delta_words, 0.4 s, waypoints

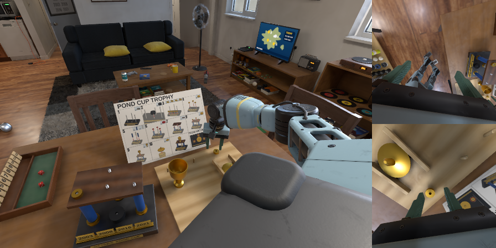R 133 601 626, 0 100 -1, -99 0 14, 49. L -350 215 -110, -1 100 -1, 7 1 100, 110. Base. Head -46 37. Camera 1415, 0 60 80, 100 0 0

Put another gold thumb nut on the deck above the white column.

R right 16 down 10 away 11 ccw 6 L right 0 B500500500
